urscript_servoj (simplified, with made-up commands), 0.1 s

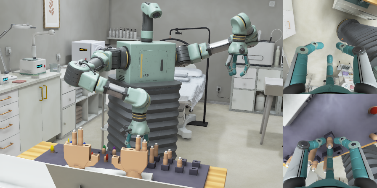R joints 87 49 -108 111 -124 85 53, 445 -250 69, -1 0 -100, -97 24 1, 26, tips 0 -21 146, 18 10 147, -18 11 146. L joints 119 53 -91 109 -115 133 -80, 418 280 389, 0 0 -100, 0 -100 0, 39, tips 0 27 147, 24 -14 147, -24 -14 147. Torso joints 479. Base. Camera 1745 -935 653, -86 46 -22, 46 89 4
right: servoj([1.5145, 0.8544, -1.8896, 1.9386, -2.1653, 1.4791, 0.9287])
right: rq_move(209)
right: set_thumb([0.000, -0.021, 0.146])
right: set_index([0.018, 0.010, 0.147])
right: set_middle([-0.018, 0.011, 0.146])
left: servoj([2.0813, 0.9320, -1.5871, 1.9010, -2.0022, 2.3226, -1.4022])
left: rq_move(185)
left: set_thumb([0.000, 0.027, 0.147])
left: set_index([0.024, -0.014, 0.147])
left: set_middle([-0.024, -0.014, 0.147])
set_torso([0.479])
set_base([0.000, 0.000, 0.0000])

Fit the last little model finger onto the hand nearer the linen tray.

right: servoj([1.4958, 0.8508, -1.8911, 1.9295, -2.1764, 1.4638, 0.9355])
right: rq_move(224)
right: set_thumb([0.000, -0.017, 0.146])
right: set_index([0.013, 0.007, 0.147])
right: set_middle([-0.014, 0.009, 0.146])
left: rq_move(184)
set_base([0.000, 0.000, 0.0001])
